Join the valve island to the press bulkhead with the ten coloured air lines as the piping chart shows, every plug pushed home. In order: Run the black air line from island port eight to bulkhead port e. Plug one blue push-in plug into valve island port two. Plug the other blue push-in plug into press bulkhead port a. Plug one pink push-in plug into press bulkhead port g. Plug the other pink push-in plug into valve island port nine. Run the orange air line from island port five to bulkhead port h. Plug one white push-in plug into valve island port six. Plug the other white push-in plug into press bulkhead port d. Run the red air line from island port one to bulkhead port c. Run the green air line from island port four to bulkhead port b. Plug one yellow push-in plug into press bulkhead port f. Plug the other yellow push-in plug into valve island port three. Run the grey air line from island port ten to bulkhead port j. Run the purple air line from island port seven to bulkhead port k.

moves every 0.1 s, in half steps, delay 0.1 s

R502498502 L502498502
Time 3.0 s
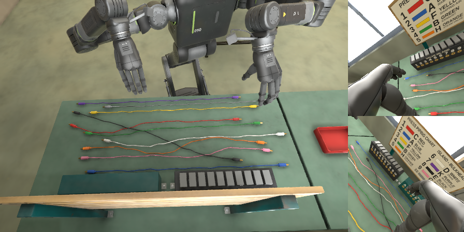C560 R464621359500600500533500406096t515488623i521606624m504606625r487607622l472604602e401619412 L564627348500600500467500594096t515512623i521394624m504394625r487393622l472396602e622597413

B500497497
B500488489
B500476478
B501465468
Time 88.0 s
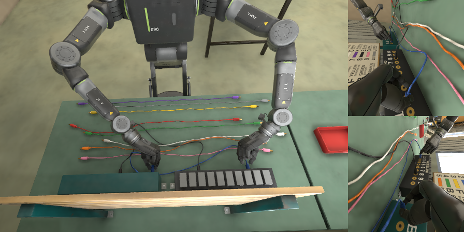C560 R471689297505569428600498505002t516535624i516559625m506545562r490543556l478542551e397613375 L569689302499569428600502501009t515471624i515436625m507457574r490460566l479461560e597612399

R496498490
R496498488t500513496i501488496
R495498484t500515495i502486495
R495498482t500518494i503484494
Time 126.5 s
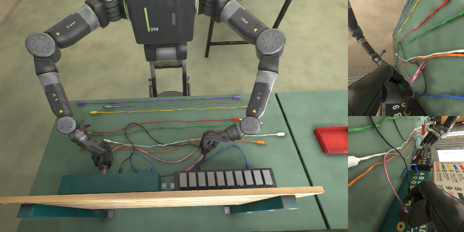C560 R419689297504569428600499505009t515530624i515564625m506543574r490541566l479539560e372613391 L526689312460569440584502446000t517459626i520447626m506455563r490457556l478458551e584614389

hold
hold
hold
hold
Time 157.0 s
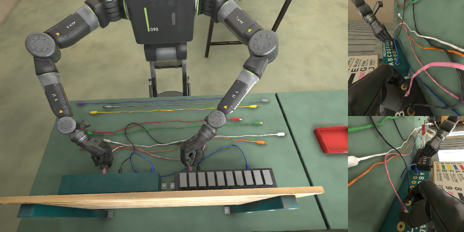C560 R419689297504569428600499504009t515530624i515564625m506543574r490541566l479539560e372613391 L510689300500569428600502501009t515470624i515436625m506457574r490459565l479461560e576612384

R502482508500506500500 L504482508500494500500
R500474512500510500500 L508474512500490500500
R497470516498516500500 L515472517500486500500
R493472520498522500500 L529472521500480500500
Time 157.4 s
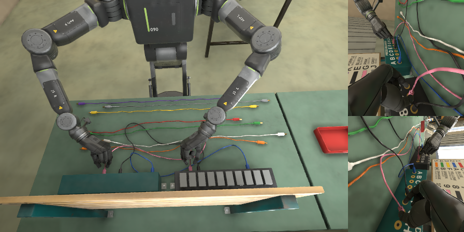C560 R419686299500569428600498499009t515530624i515564625m506543574r490541566l479539560e370610392 L511685302504569428600502506009t515470624i515436625m506457574r490460566l479461560e577609384

R487480522500528500500 L545480523500474500500
R483486521500532500500 L559488524500470500500
R479494523500534500500 L569496524500468500500
R477496523500536500500 L573498522500466500500
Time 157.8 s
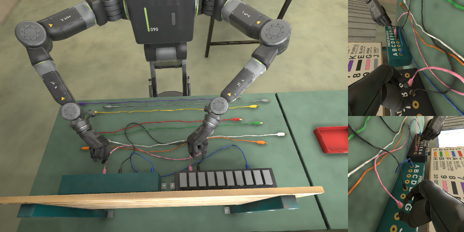C560 R415682303485569429598498478009t515530624i515564625m506543574r490541566l479539560e366606397 L521682306517569430597501525009t515470624i515436625m506457574r490460566l479461560e585607389

R477496521500536500500 L575498522500466500500
R477496521500536500500 L575498522498466500500
R477498521500536500500 L573498522498466500500
R475498523500536500500 L573498524500464500500e527504527
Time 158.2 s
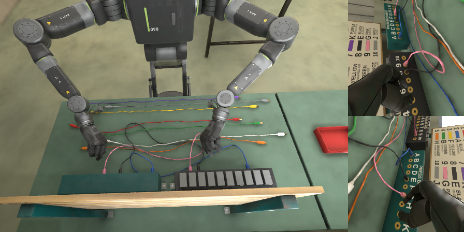C560 R409682307468569435589498454009t515530624i515564625m506543574r490541566l479539560e362606400 L537682311534569436588502548009t515470624i515436625m506457574r490460566l479461560e594609396

R475498521500536500500 L573498522500466500500e527498527
R475498521500536500500 L575498522500466500500e523500525
R475500521500536500500 L575500522500466500500e521504525
R475496519498536502500 L573496520500466500500e521498525
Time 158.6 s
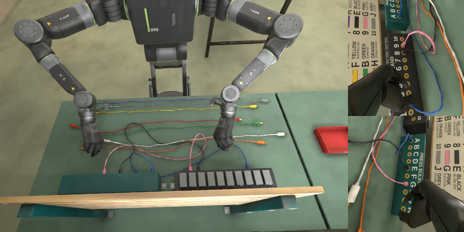C560 R403682313451569448571498430009t515530624i515564625m506543574r490541566l479539560e361608402 L555682317550569448571502570009t515470624i515436625m506457574r490460566l479461560e601610404

R477500521500536502500 L575500522500466498500
R475502519500536500500 L575504522500466498500
R475508517500536500500 L573510520500466500500
R475520519500536500500 L571520520500466500500
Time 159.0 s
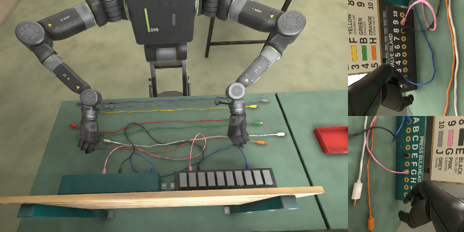C560 R397683316440569460553498415009t515530624i515564625m506543574r490541566l479539560e362609401 L569683321560569460554502584009t515470624i515436625m506457574r490460566l479461560e604611408

R475528517500536500500 L571528518500464500500e504510506
R475536517500538500500 L569536518500464500500
R477538515500534502500 L565538518500468500500
R477536515500530502500e523518477 L559536518500472498500
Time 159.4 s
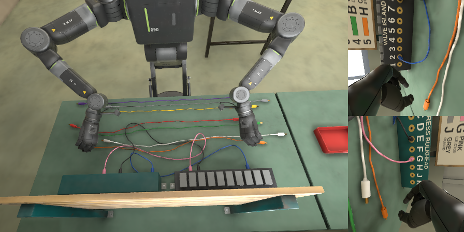C560 R391691321431569479527498404009t515530624i515564625m506543574r490541566l479539560e366614396 L586691326568570478529502596009t515470624i515436625m506457574r490460566l479461560e605615410

R484526511500524500500 L548526514500478498500
R488518510500518500500 L532518509500484500500
R492510506500510500500 L516510507500492500500
hold
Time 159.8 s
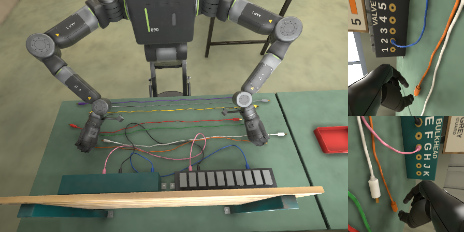C560 R389695323429569489514498401009t515530624i515564625m506543574r490541566l479539560e368616394 L594695328571569486517502598009t515470624i515436625m506457574r490460566l479461560e605617410

R500500502
hold
R500498502
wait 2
R498498502
R496498502 L498496502
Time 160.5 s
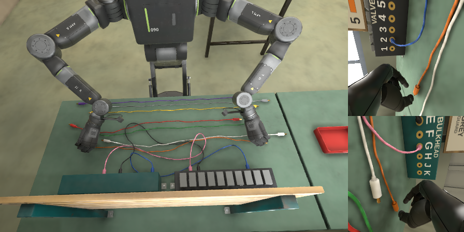C560 R389696323429569489513498401009t515530624i515564625m506543574r490541566l479539560e369617394 L594696328571569486517502599009t515470624i515436625m506457574r490460566l479461560e605617410

hold
hold
hold
R500506502500504500500 L500508500500498500500
R502516502500506500500 L500516500500496502500
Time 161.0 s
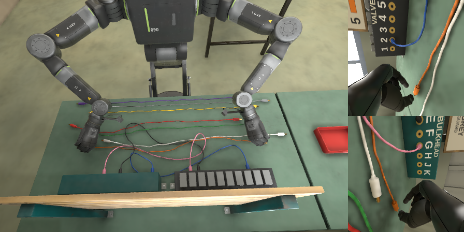C560 R388696323429569489513498401009t515530624i515564625m506543574r490541566l479539560e369617394 L594695328571569486517502599009t515470624i515436625m506457574r490460566l479461560e605617410

R502520502 L500522502
R500518502 L500520502
R500514502 L500514502
R500510502 L500510502
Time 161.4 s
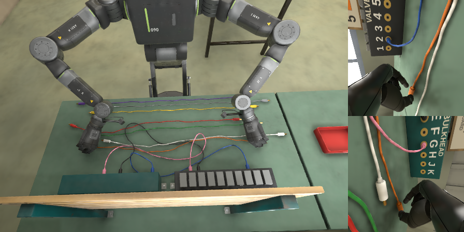C560 R388700323428569491511498401009t515530624i515564625m506543574r490541566l479539560e370619393 L594700328570570488515502599009t515470624i515436625m506457574r490460566l479461560e604619409

R500504500
R500502500t500502500i500498500 Lt500497500i500502500
Rt500504500i500496500 L498500502t500495500i500504500
R500500502i500495500 Lt500495500i500504500
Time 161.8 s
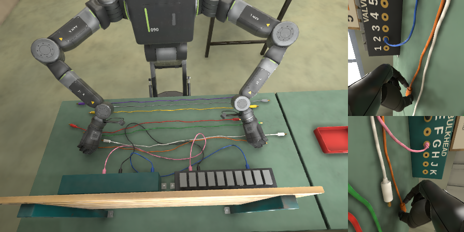C560 R388701323428569491511498401009t515530624i515564625m506543574r490541566l479539560e371620392 L594701328571570488515502599008t515470624i515436625m506457574r490460566l479461560e604620408

Rt500504500i500495500 L500500502t501495500i501505500
Rt501504500i501495500 Lt501495500i501505500
Rt500502500i500498500 Lt501498499i500502499
Rt501505499i501493498l500500499 Lt501492497i501507497m500500499r500500499l500500499
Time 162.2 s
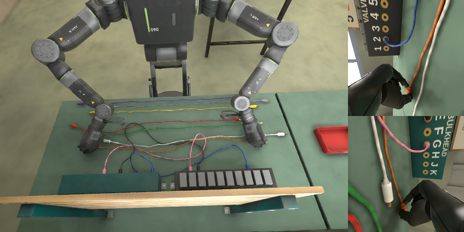C560 R388702323428569491511498401004t514533624i516559626m506543574r490541566l479539560e371620392 L594701328571570487515502599002t514466625i516440626m506457574r490460566l479461560e603620408

Rt502512496i502487495m500500497r500500497l500500498 Lt502486495i502513495m501500497r500500497l501500497
Rt502517494i503483493l501500497 Lt502484495i502515495
Rm500500497r500500497 Lt503484494i503516494m500500497r500500497l501499497
R498498502t503521492i504479491m500500497r500500497l501501497 L500496502t503479492i504521491m500500497r500500497l501499497
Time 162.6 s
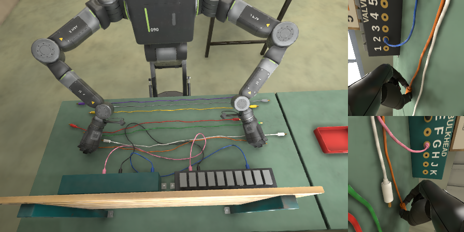C560 R388702323428569491511498401002t515534624i516558625m506544572r490541564l479539558e371620392 L594701328571570487515502599001t514464624i516441625m507456572r490460563l479461557e603620408

R500492502t503522491i504478490m500500497 L500492500t503478491i504522490m500500497
R502482498500498500500t503523491i504477490m500500497r500500497l500500498 L498484498500502500500i504523490m500500497r500500497l500500498e500488498
R502472494498494500500t502516495i503483494m500500497r500500497l500500498 L494474496500506500500t504478491m500500497r500499497l500500498
R504464490498488500500t502509497i500489496m500500497l500500498 L492464492500510500500t506482493i500519492m500500497l500500498
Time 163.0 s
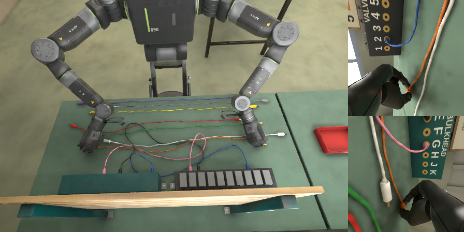C560 R388700323428569491511498401000t515535624i518558625m506544568r490541561l479540555e371620392 L594700328570570487516502599000t512463623i519442625m507456568r490460560l479460555e604619408

R504458490500482500500m500500497r500501497l500501498 L492458490500516500500t506488496i502512496m500500497r500499498l500499498
R504454486500476500500m500500497l500501498 L490454486498522500500t505491497i502509497m500500497r500499498
R507454484500470500500t502511497e477468521 L487454484498528500500m500499498l500499499
R507456482500466500500 L485456481500532500500t502490497m500499498r499499499l500499499
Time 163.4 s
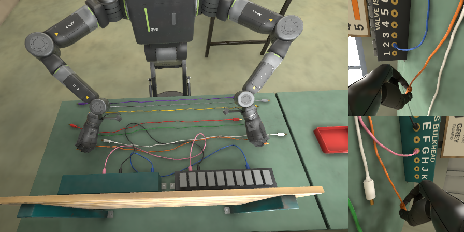C560 R389692320430569482523498403002t515534624i516557625m506544565r490541557l479540552e367615396 L592692325569570479527502596001t515464624i516441625m507456564r490459557l479460552e606615411

R507458480500464500500m500501498r499501499l500501499 L481458479500536500500t501490497i501510497r499499499
R509466482500462500500t502513496m500501499 L477466481500536500500t501488496i501511496
R511472484500462500500t502516495i502487495r500501499 L468474485500534500500t501486495i501513495r500499499
R514480486500462498500t502518494i502484494r500501499 L462482487500534500500t502488496i502511496
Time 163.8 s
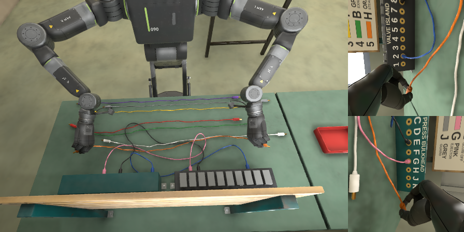C560 R392684315437569464547498412003t515534624i516557625m507545563r490542556l478541551e362610401 L587684320562570463550502587001t515465624i516441625m507455563r490458556l478459551e609611415

R518488487500462498500t502520493i503482493 L456490487500536500500t502490497i502510497e498488496
R518494489500462500500t503522491i504479491 L452494486498536500500t502488497i502511497e494488490
R520498489500462500500t503524491i504477490 L448496486500534500500t501490497i501510497e492492488
R520496489500462500500 L446496488500534500500e492494488
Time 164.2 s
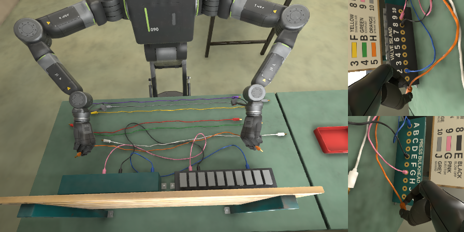C560 R396682311449569449570498428002t515535624i516558625m507545563r490543556l478542551e359608404 L578682316551569449570502572001t515465624i516441625m507455563r490457556l478458551e608609414

R520496489500462500500t503521492i504479491 L446496488500536500500e489494482
R520498487500462498500t503523491i502477489 L450496486500536500500e487492480
R523498485500462498500t504523491 L450496484500536502500e483490475
R523498485500462500500t504520492i504479491 L449498482500536502500
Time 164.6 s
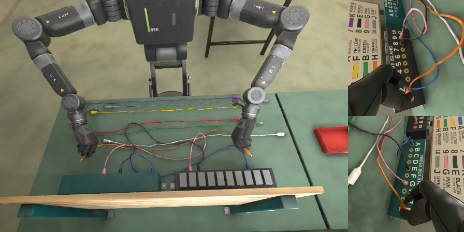C560 R401682308465569437587498450001t514535624i516558625m507545563r490543556l478542551e359606404 L567682312536569438586501552001t515465624i516441625m507455562r490457556l478459551e606607410

R523500483500462500500t504523491i503477490 L449500480500534500500
R521500481500462500500t503516494i501483493 L449500478500534500500
R521500481500464500500t503510497i501490497m500500499r500501500 L449500478500536500500
R519502481500466500500 L455502479500534500500
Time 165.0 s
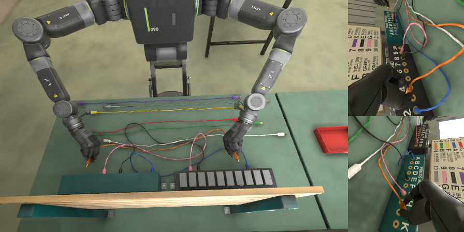C560 R407682303486569429598499479002t515535624i516558625m507545563r490543556l478542551e364605399 L554682307517569430597502525001t515465624i516441625m507455562r490457556l478459551e599605402

R517508483500468498500 L461508481500530500500
R515512482500474498500t501510497i502489496 L469512483500524502500
R510516486500480500500 L478516485498518502500
R506516490498486500500 L490516490498510500500
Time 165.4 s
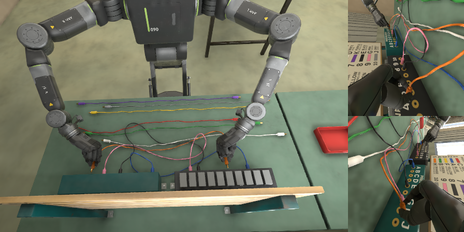C560 R410684299500569428600498498002t516534624i516558626m507545562r490543556l478542551e367607394 L546684303504570428600502507001t515465624i516441625m507455562r490457556l478459551e594607396

R502514494 L496514494500506500500
R500506498500498500500 L500506498
hold
hold
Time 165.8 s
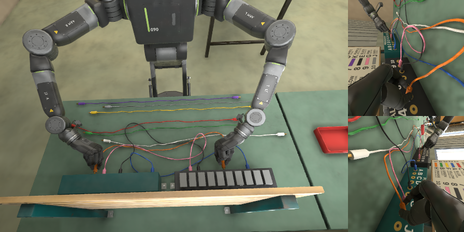C560 R411687297505569428600498505002t516534624i516558626m507545562r490543556l478542551e370611392 L544687301499569428600502501001t515465624i516441625m507455562r490457556l478459551e592610394

R502498502
hold
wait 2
R500502502 L500504500
R500508500t500511496m500500501 L500510500
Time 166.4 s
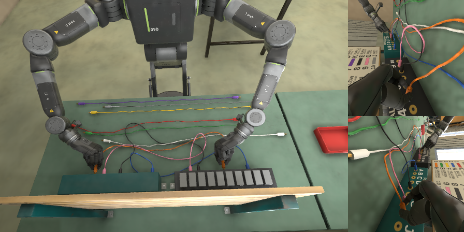C560 R411687297505569428600498505002t516534624i516558626m507545562r490543556l478542551e370611392 L544688301499569428600502501001t515465624i516441625m507455562r490457556l478459551e592610394

R502508498 L500508496
R502504494 L500504494
R500498494 L502500494
R500496494 L502498494
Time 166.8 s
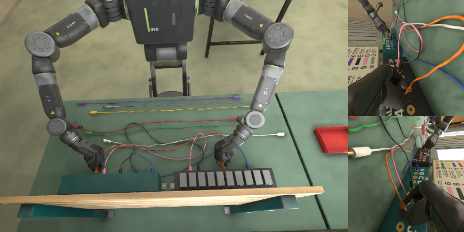C560 R411689296505569428600498505002t515534624i516558626m507545563r490543556l478542551e371612391 L544690299499569428600502501001t515464624i516441625m507455562r490457556l478459551e591612393

hold
hold
Rt500513496i502487495
Rt500511497i502489496
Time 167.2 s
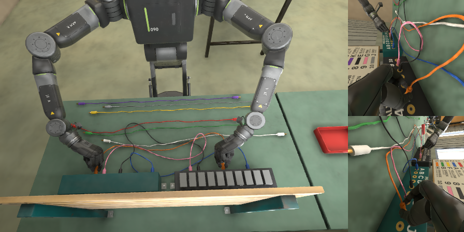C560 R411689295505569428600498505002t516534624i516558625m507545563r490543556l478542551e372613390 L544689299499569428600502501001t514464624i516441625m507455562r490457556l478459551e590612393

Rt500513496i502487495
R500498498t501517495i503483494
R500498496t501519493i503481492
Rt501521492i503479491
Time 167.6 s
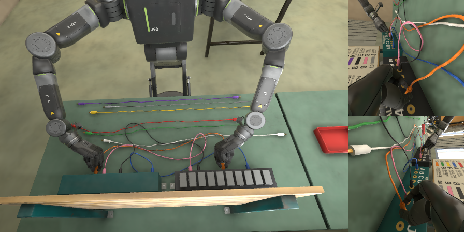C560 R411689295505569428600498505002t516535624i517558626m507545563r490543556l478542551e372613390 L544689299499569428600502501001t514464624i516441625m507455562r490457556l478458551e590612393

R502496496t501523491i503476489
hold
Rt502520492i499479490
Rt504523491i502477489 Lt501488496i502513495
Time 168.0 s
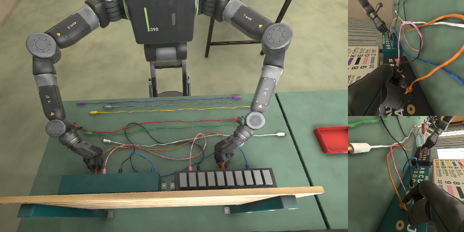C560 R411689295505569428600498504001t514535624i517557625m507545563r490543556l478542551e373613390 L544689299499569428600502501001t514464624i516441625m507455562r490457556l478458551e590612393

Lt501490497i502511496
Ri504477490
Ri504478490 Li502510497
hold
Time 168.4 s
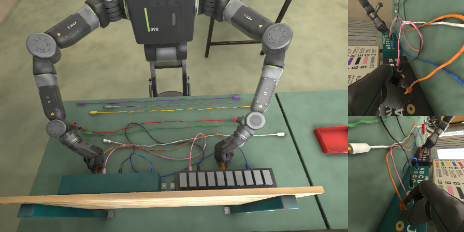C560 R411689295505569428600498505001t515535624i517557625m507545563r490543556l478542551e373613390 L545689299499569428600502501001t514465624i516442625m507455562r490457556l478459551e590612393

R500498500t503520492i502480491 L500498498
R500498498t502513496i500487495m500500499 L502496494
R502498494t502511497i499488496 L502496490t502488496i501511496
R500498492t502514496i500486495 L502498488t502486495i502513495
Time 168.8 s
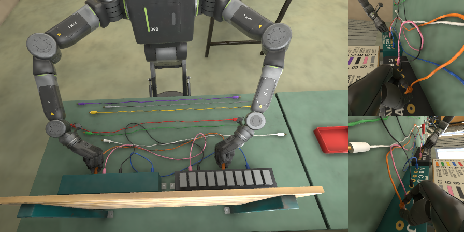C560 R411689294505569428600498505002t516534624i517558626m507545562r490543556l478542551e373613389 L545689298499569428600502501001t515465624i517442625m507455562r490457556l478459551e589612392

R498498490t502517494i502484493 L502500488t502484494i502516494
R498498488t502519493i504481492m500500501 L502498488t501482493i502518492
Rt502521492i504479491 L502498490t502480492i503520491
Rt501524490i503477490 Lt502478491i504522490
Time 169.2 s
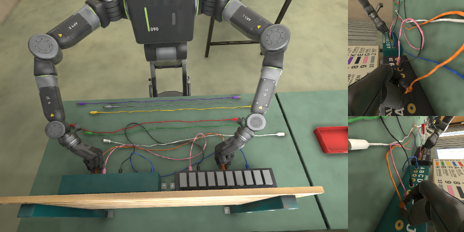C560 R411689293505569428600498505002t517535624i519557625m507545563r490543556l478542551e374614388 L544689297499570428600502501000t515464624i516442625m507455562r490457556l478459551e588613391

hold
hold
Rt501523491
R500498498t501520492i502479491 L502500498t500481493i499520491
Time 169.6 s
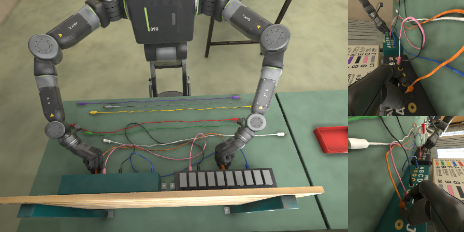C560 R411689293505569428600498505001t517535624i518558626m507545563r490543556l478542551e374614388 L545689297499569428600502501000t517463624i521442625m507455562r490457556l478459551e588613391

R502498502t501518493i501481492 L502500500t500483494i498518492
Rt500509497i501490497 L500500502t500491497i498511496
Rt501500500i502499500 Lt500499500i499500500
R500496502t501500500i502501500 Lt501501500i502499500
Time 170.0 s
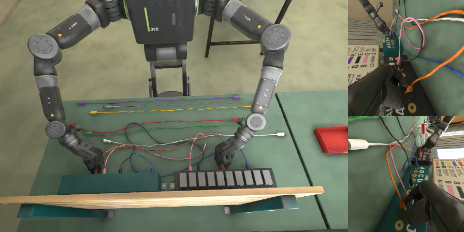C560 R411689293505569428600498505002t516534624i516558626m507545563r490543556l478542551e374613389 L545689297499569428600502501001t516464624i519441625m507455562r490457556l478459551e588613392

Rt500499500i501502500 Lt500501500i501499500
Rt500499500i501502500 Lt500502500i500499500
Rt500498500i501502500 Lt500502500i500499500
Rt500497500i501503500
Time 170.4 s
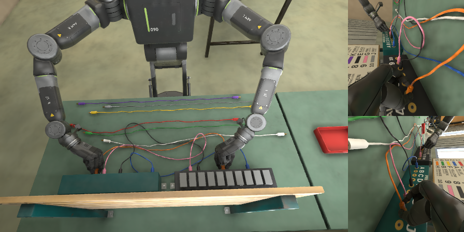C560 R411689293505569428600498505005t517533624i518561626m507545563r490543556l478542551e374613389 L545689296499569428600502501004t516466624i521439626m507455562r490457556l478459551e588612392

Rt500498500i500502500m500500501r500499501l500500501
Rt499499500i498502500m500499505r500498503l500499504
Ri497501500m500500506r500496505l501497504
R500500514m500500506r500498506l500499504 L499498516
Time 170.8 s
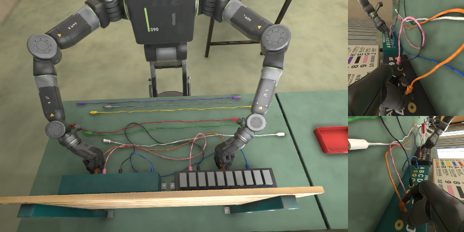C560 R411689293505569428600498505008t516530624i517563626m507544566r490542558l478541553e373613389 L545689297499569428600502501005t516467624i521438626m507455562r490457556l478459551e588612392

R499504540t499500500m500500503l500500502 L497502540
R499504546t499505500i500494500m499499506r500500505l501500505 L497502546t499496500i495504500m500501512r500503510l501502509
Rr500500504l501499504 L497502528
R502498504t499505500i500493500 L498500506i496505500
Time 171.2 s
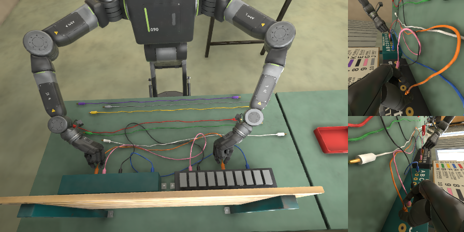C560 R411690300505569428600498504005t515532624i516561626m506544572r490540564l479539558e369612393 L544690303499569428600502501002t516466624i518440626m507457569r490460561l479460555e593612395

Rt500505500i501493500m500500501 L500502496t499497500i499506500
R502500496t500505500i501494500 L500500496t499497500i500506500
Rt500505500i501494499 L502498498t500497500i501506499
R500496498t500505500i501494498 L500496498t500496500i501507498
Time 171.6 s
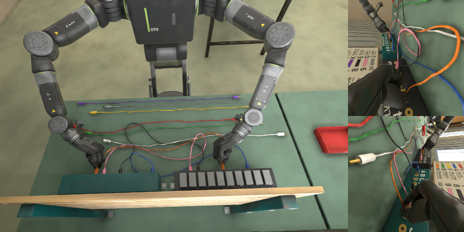C560 R411690299505569428600498505000t515538625i517554626m506543575r490540566l479539560e369613393 L544690302499569428600502501000t515462624i516446626m507456574r490460566l479461560e593612395

R498494492t500506500i501493498 L502494492t500495500
R498494486t500507499 L502494486
R499494482t500506498m500500499 L503494482t499497499i500502499
R501494480t500512495i502488496m500500497r500501498l500501498 L503494478t500492497i501508497m500500499r500499499l500500499
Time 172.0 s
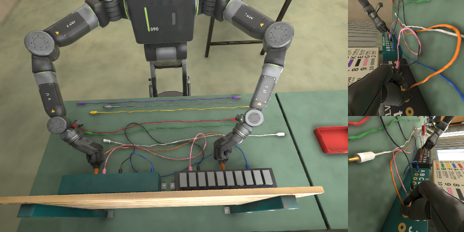C560 R411690298505569428600498505000t517540626i517552626m506543574r490540566l479539560e371613392 L544690302499570428600502501000t516461625i516447626m507456574r490460566l479461560e591612394

R501496478t500517493i502484493r500500497l501500497 L503494476t500486495i502513495m500500497r500500497l500500497
R499496474t499518493i502484493m500500497l501500497 L505496474t501484494i503516494
R499496472i502485494m500500497r500500497l501500497 L505496472m500500497r500500497
R497494472m500500497r500500497 L505496474m500500497r500500497l501499498
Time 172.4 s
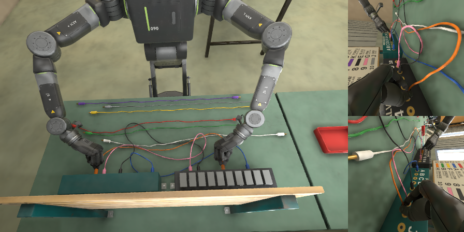C560 R411689297505570429600498505000t518541625i517551625m506544571r490540563l479539557e372613391 L544689300499570428600502501000t517460625i518449625m507456572r490460563l479461557e590612393

Rm500500497r500500497l500500498 Lm500500497l501499498
Rm500500497r500500497l500500498 Lm500500497r500500497l501499498
Lm500500497l500500498
Rm500500497r500501497l500501498 Lm500500497r500499497l500500498
R499496482 L503498482
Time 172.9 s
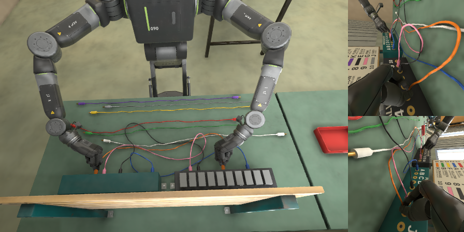C560 R411689296505570429600498505000t518541625i518551626m506544567r490540559l479539553e373613390 L544689300499570429600502501000t518460624i519449626m507456567r490460559l479460554e589612392

R500498496t498515495i501486495m500500497l500501498 L500498496t498487495i500513495m500500497r500499498l500499498
R502500510t498514495m500501498r499501499 L500500510r500499498l500499498
R502498510t499513495i502487495l500501499 L500500510t499488496i501512495m500499498
Rr500501499 Li502512496r499499499l500499499
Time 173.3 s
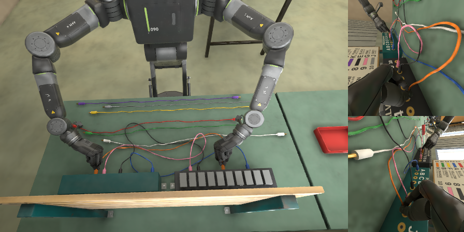C560 R411690297505569428600498504000t517541625i516552626m506544563r490541557l479541551e371613391 L544690301499570428600502501000t516460624i517448626m507456564r490459557l478459552e591612394

Rt499510497i502490497r500501499 Lt499492497i501508497r499498500
Rt498508498i501493498m500500501r500501500l500500501
Rm500500502r500500502l500500502 Lt499493498i500505498m500500501r500500501l501501501
R502496506t498509497i501491497 L502498504t499489498i501507498m500500502r500501502
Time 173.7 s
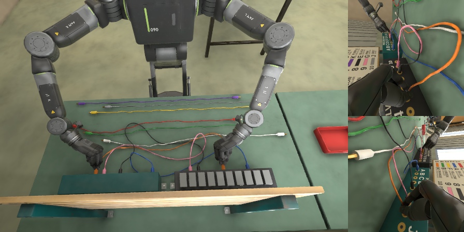C560 R411690297505569428600498505000t517541625i516552626m506545564r490542557l478541552e370613392 L544690301499569428600502501000t516462625i517450625m507455563r490457556l478458551e592612394

Rt498507498i501492498m500500502 Lt499491498i501505499m500501503
R502494504t498499499i500499499m500499505r500499503l500500502 L502496504t499498499i500498500m500501505r500502503l500500503
Rt498491500i499509500m500499508r500497504l501498505 L500496502t499507499i499492500m500500506r500501506l500501503
Rt498489499i499511499m500499508r500499506l500499503 L500496502t499509499i498486501m500500506r500500505l501502506
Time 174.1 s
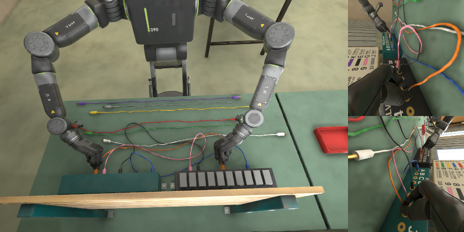C560 R411690297505569428600498505000t517540625i516553626m506544568r490541560l478541554e370613392 L544690301499569428600502501000t516462625i517448626m507456568r490459559l478459554e592612394

Rt498490499i499512498m500500505l500499502 Lt499508499i498486499m499500506r500500504l501502505
Rt499495499i499507499r500501503l500500502 Lt500505500i499494499r500500502l501501503
Rt500498500i499502500r500500502 Lm500500502r500500502l500500502
Lr500500502l500500501
